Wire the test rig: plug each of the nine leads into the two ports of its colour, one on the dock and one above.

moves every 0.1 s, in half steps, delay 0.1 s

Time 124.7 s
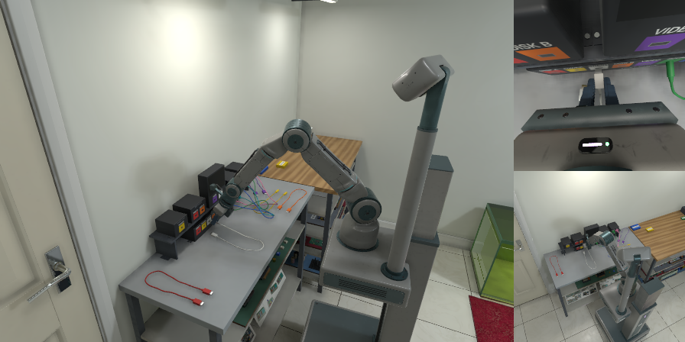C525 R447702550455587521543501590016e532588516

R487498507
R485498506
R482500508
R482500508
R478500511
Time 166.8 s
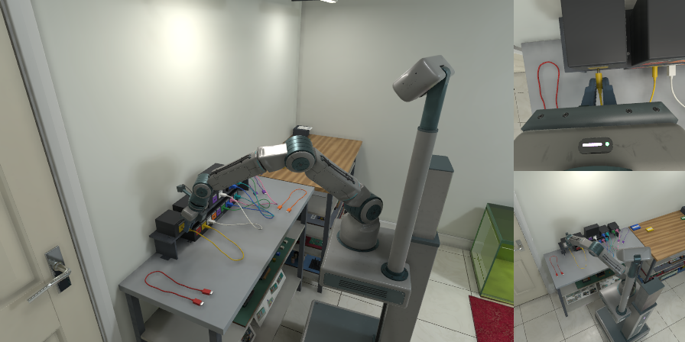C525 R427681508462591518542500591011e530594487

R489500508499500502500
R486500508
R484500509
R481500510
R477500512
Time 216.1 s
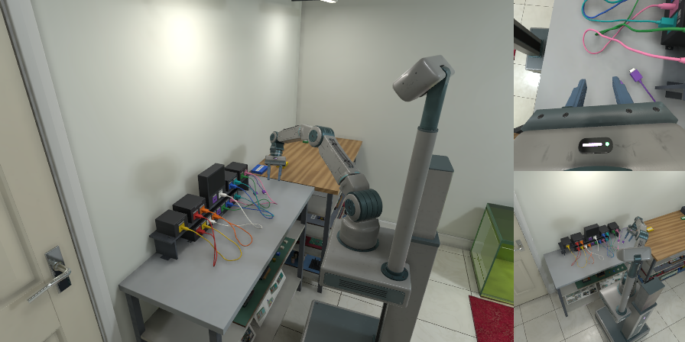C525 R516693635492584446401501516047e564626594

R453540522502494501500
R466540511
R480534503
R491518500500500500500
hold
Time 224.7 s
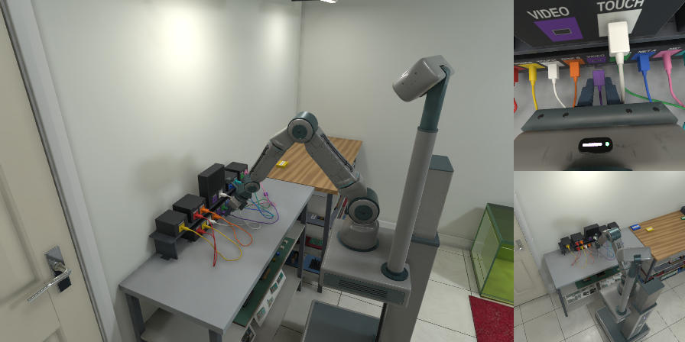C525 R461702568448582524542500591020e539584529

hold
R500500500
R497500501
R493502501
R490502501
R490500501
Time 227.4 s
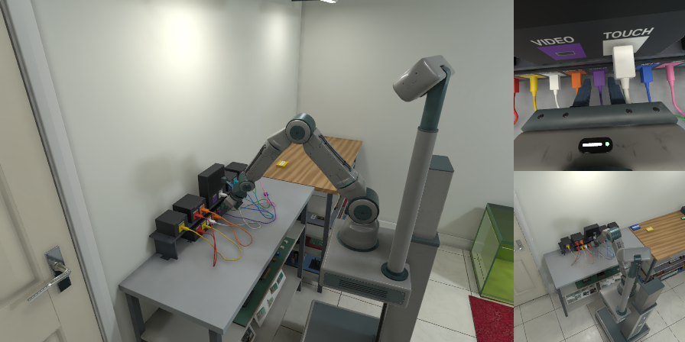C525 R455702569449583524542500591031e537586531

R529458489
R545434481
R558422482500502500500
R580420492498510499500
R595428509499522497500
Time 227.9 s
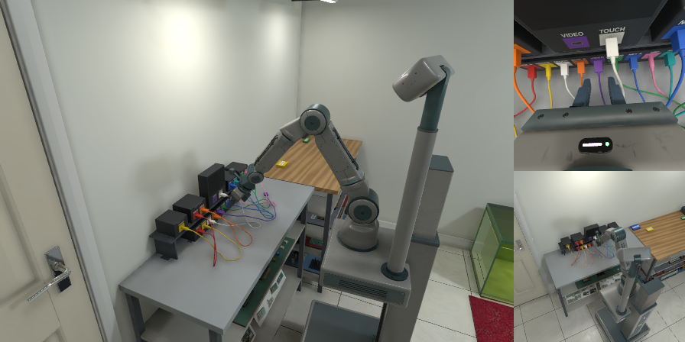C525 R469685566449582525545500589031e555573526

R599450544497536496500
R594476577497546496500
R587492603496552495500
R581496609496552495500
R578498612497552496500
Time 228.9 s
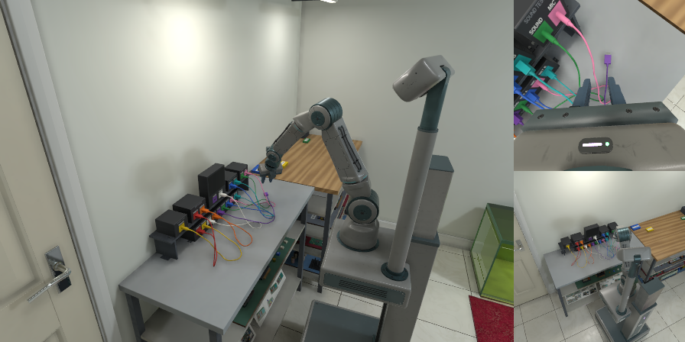C525 R511683616487587548597500525031e556574533

R502582574500510500500
R489580549
R487566527
R489550517
R495524509
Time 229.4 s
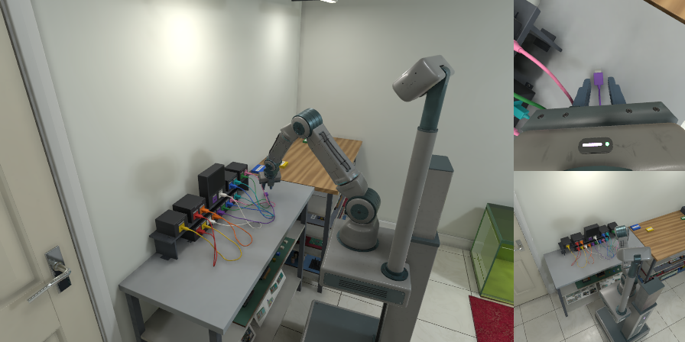C525 R510702629489587549598500521031e544587547

R499508502
hold
hold
R497512501500502500500
R496524503
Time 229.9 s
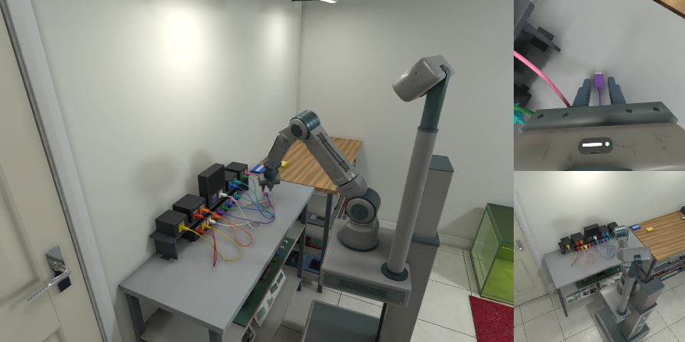C525 R510704629489587549598500521031e543588547

R496530503500502500500
R499528502
R500522500
R500514500
R500508500
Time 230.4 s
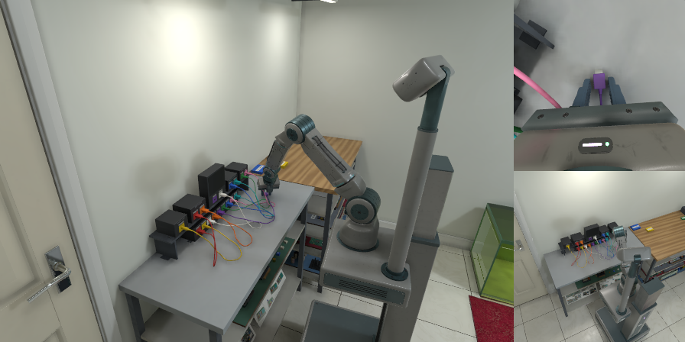C525 R509711630490587549598500520031e539593549

hold
hold
R500502500500500500469
hold
R498502499500500500500
hold
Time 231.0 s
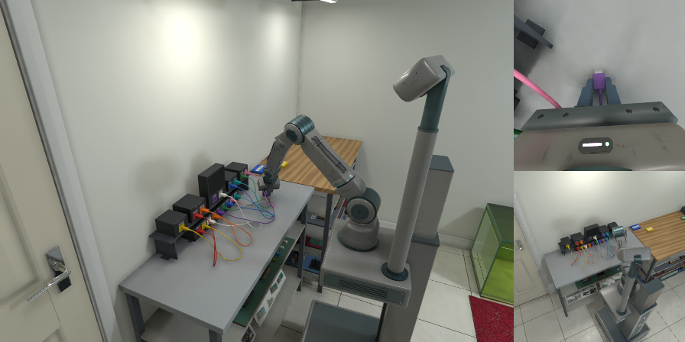C525 R510711630490587549598500520020e538593549

R498502499
hold
hold
R499478497
R501452494
R511428481
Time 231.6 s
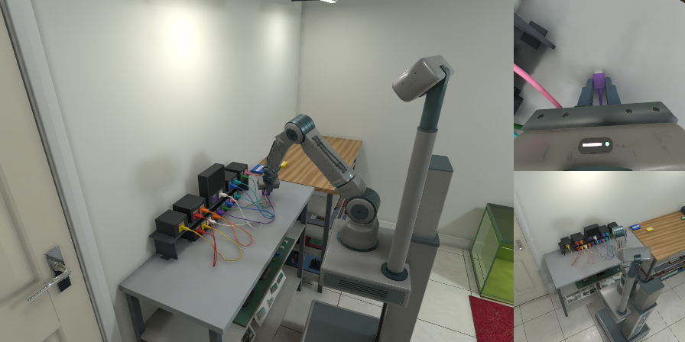C525 R510706629490587549598500520020e541590547

R515420460e553440458
R501422432500494500500e551438441
R484434409500486500500e542446427
R462452395500472500500e538456432
R448468391498462499500
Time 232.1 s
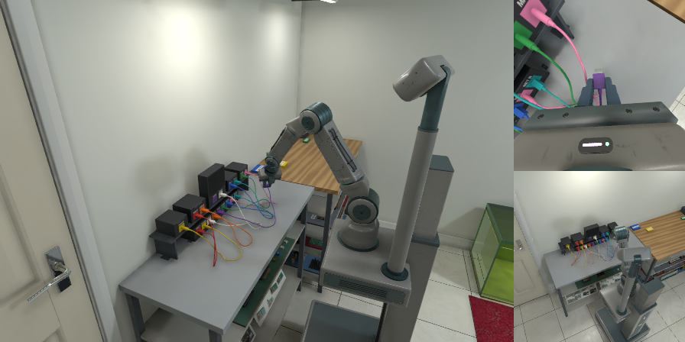C525 R507688610484586548595500531020e553575531

R441476392498458499500
R436482392500456500500
R434484392500454500500
R430484395498454499500
R429484397498454499500
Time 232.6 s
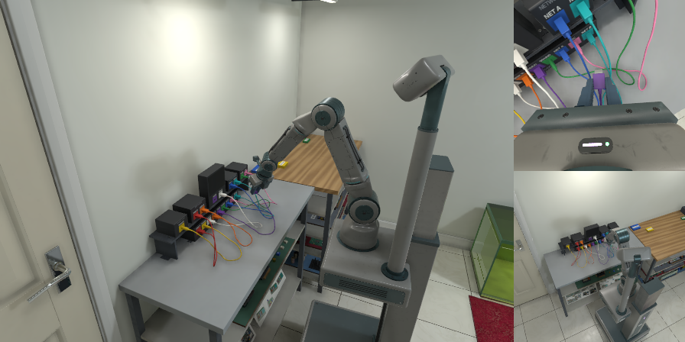C525 R490682581467587537575500566020e560570523

R425486399499454502500
R416488408499456502500
R407490424498460499500
R407500458498470499500
R414506491499482502500
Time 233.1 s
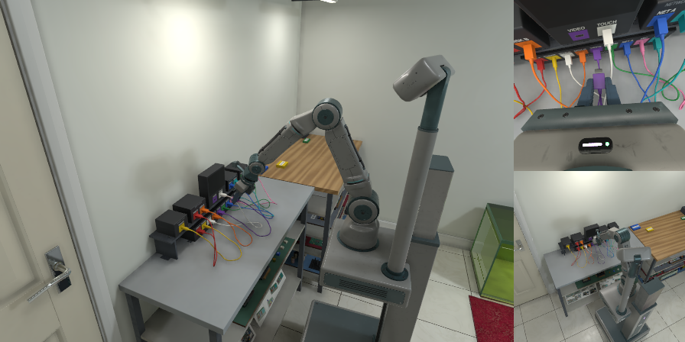C525 R467680560456587523546500589020e557572526

R434510512499492502500
R455508516
R475504512
hold
hold
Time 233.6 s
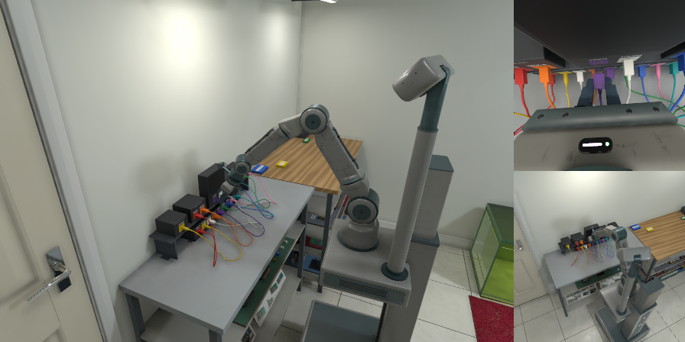C525 R456682562455587521542500591020e550577530

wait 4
R502500501
hold
hold
hold
R499498502
R496498503
R494498503
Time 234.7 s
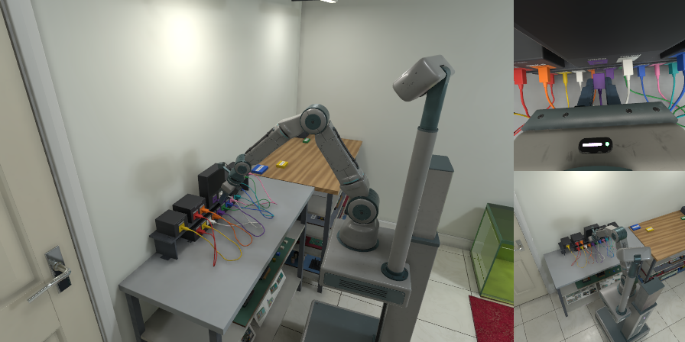C525 R456681562455587521543500590020e550577530

R492498502
R491498504
R491500504
R491500504
R491498504
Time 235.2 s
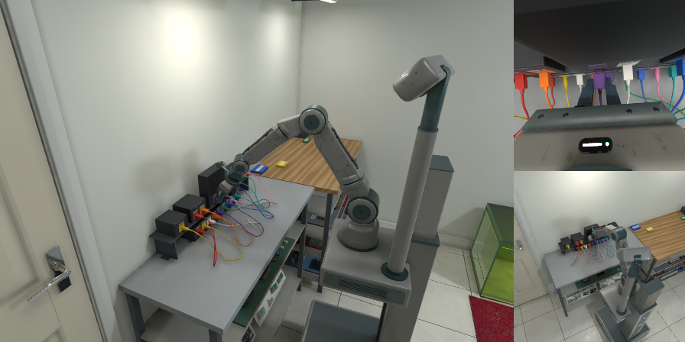C525 R454681563455587521543500590020e548578531

R490498506
R487500507
R485500506
R484500507
R479500509
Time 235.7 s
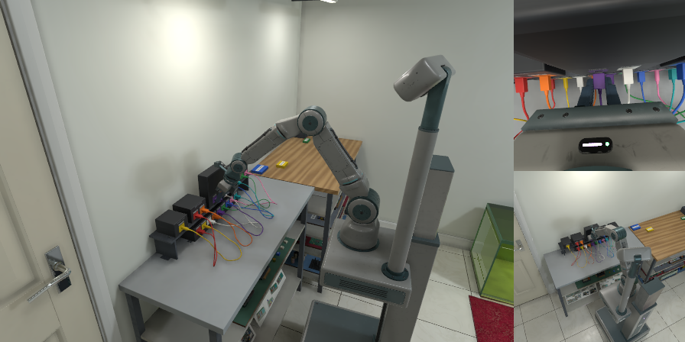C525 R453681564456588520543500590020e547579532

R476500510
R474500513
R474498513
R497502501500500500500
R497502501503500504500
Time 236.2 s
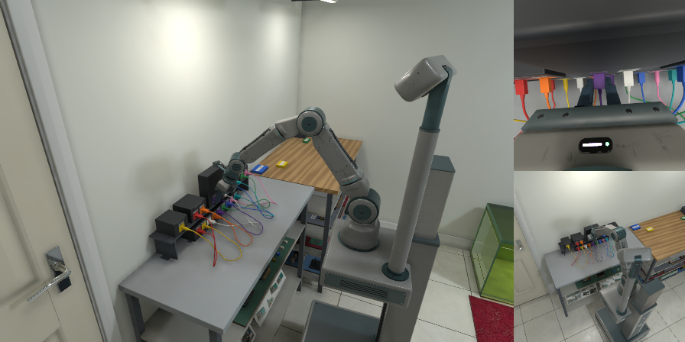C525 R452681564458588520542500591020e546580532

hold
R496500503
hold
hold
R499498502501500503511
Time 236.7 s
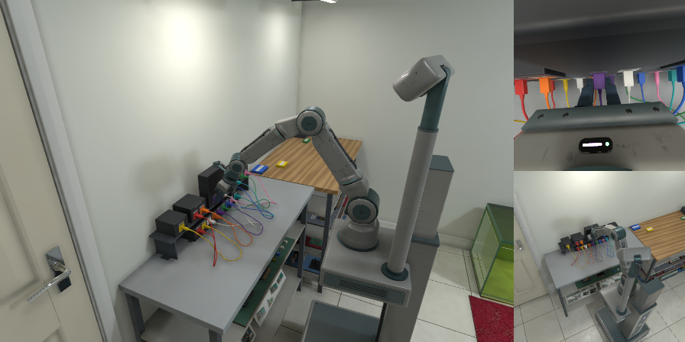C525 R452681564457588521542500591020e547579532

R503496499
R512482495501500503500
R522462489
R535444483500500500500
R548434476
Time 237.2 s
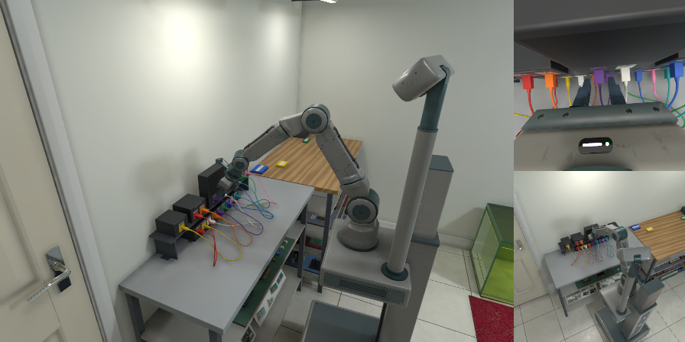C525 R456674562455587521542500591031e553574529

R560424474499500497500
R567418471
R564412471497500496500
R559410471
R556422474
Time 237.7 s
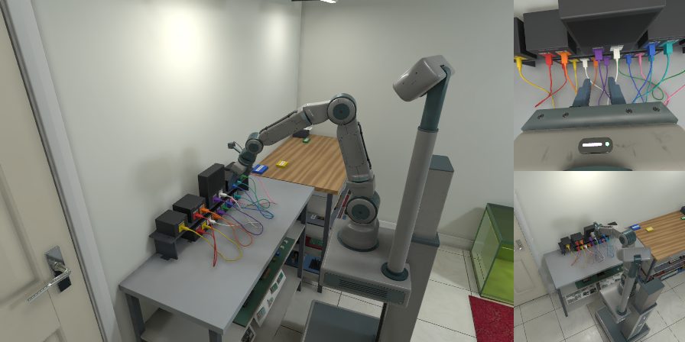C525 R473651555456588520542500591031e576564521

R550444475499500497500
R537478482
R526508489
R514512496
hold
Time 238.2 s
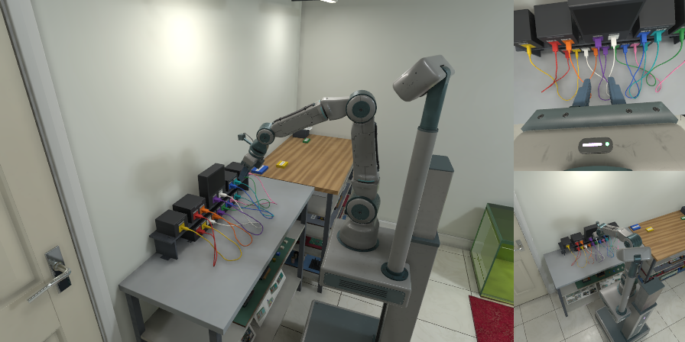C525 R482646550457588520542500591031e586562515

hold
hold
hold
hold
hold
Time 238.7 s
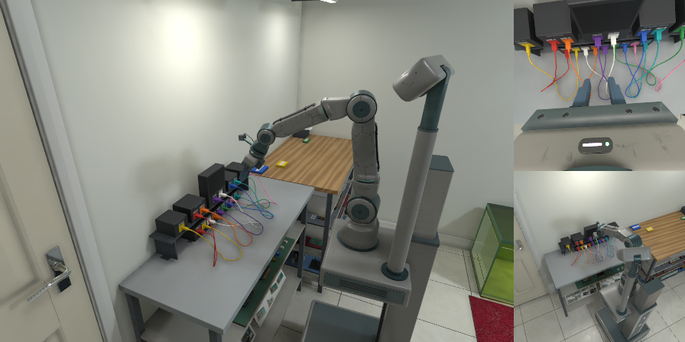C525 R482646550458588520542500591031e585562516

hold
hold
hold
hold
hold
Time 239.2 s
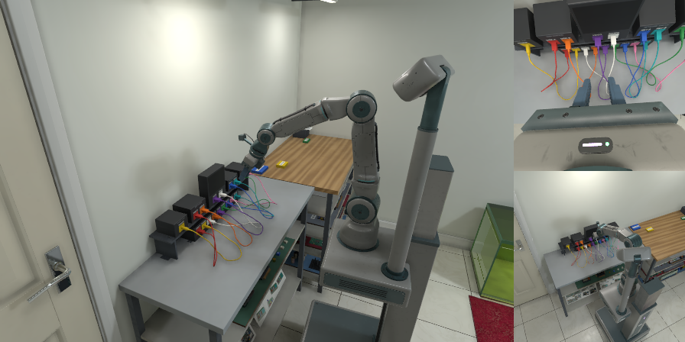C525 R482646550458588520542500591031e585562516

done
